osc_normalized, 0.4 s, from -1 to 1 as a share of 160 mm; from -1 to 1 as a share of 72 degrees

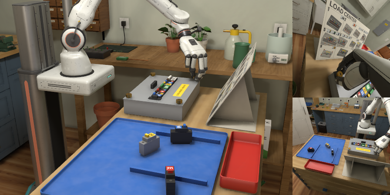R 636 159 96, -2 -1 -100, 73 -68 -1, 18, tips 22 46 177, 33 84 177, 8 86 177, -14 59 81, -31 59 73. Base. Camera 953 -1416 599, -32 88 -36, 94 34 -2

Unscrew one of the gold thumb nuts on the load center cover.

[-0.002, 0.004, 0.001, 0.000, 0.000, 0.176, 0.72, 0.000, -0.089, 0.021, 0.003, 0.018, 0.004, -0.002, 0.026, 0.007, 0.001, -0.010, 0.001, -0.003, -0.006, 0.008, 0.000, 0.000, 0.000]
